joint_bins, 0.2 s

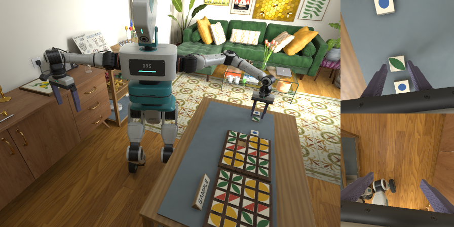R joints 124 81 -103 116 -76 106 -119, 350 -390 241, 0 0 -100, -42 -91 0, 128. L joints 92 126 -104 82 -89 78 -67, 82 722 47, 0 0 -100, -39 -92 0, 55. Torso joints 275. Base. Camera 1221 170 818, -82 -3 -57, -5 100 2

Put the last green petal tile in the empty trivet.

128 128 128 128 128 128 128 255 130 127 120 127 128 121 128 110 128 128 128 128
